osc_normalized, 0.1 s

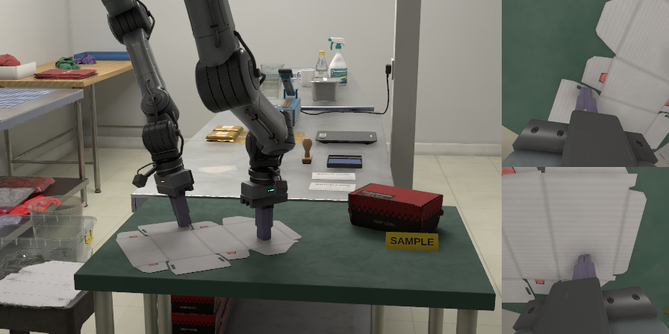R 312 -117 14, 0 2 -100, 100 -5 0, 0. L 213 65 16, 18 -15 -97, -4 -99 14, 0. Base. Camera -600 -1349 551, 56 79 -24, 81 -58 -1

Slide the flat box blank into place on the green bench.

[0.032, 0.041, 0.000, 0.000, 0.000, 0.000, 0.89, -0.026, 0.007, 0.000, 0.000, 0.000, 0.000, 1.00, 0.000, 0.000, 0.000]
